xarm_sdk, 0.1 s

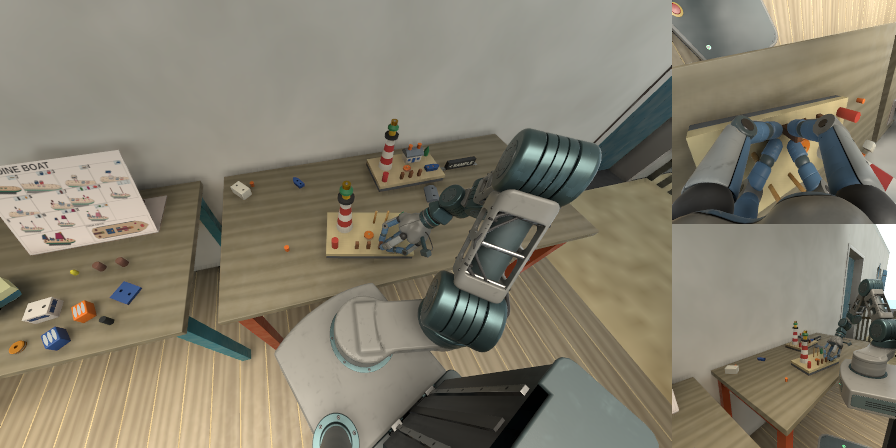R 239 -259 64, 33 46 -82, 91 6 40, 16, tips 0 -16 157, 20 0 158, 0 19 158, -16 0 157. Base. Head -35 54. Camera -1 121 755, 48 -34 -81, -58 -82 0
arm.set_servo_cartesian([238.9, -258.8, 64.0, 154.0, -23.6, 105.1])
arm.set_gripper_position(87)
arm.move_thumb(0.0, -16.0, 157.3)
arm.move_index(19.7, 0.0, 158.1)
arm.move_middle(0.0, 19.4, 158.3)
arm.move_ring(-16.2, 0.0, 157.2)
base.move(0.0, 0.0, 0.0)
head.move(-35.3, 54.3)

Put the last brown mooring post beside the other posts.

arm.set_servo_cartesian([239.3, -259.2, 61.9, 153.9, -23.5, 105.0])
arm.set_gripper_position(70)
arm.move_index(16.7, 0.0, 157.0)
arm.move_middle(0.0, 16.3, 157.1)
arm.move_ring(-16.8, 0.0, 157.1)
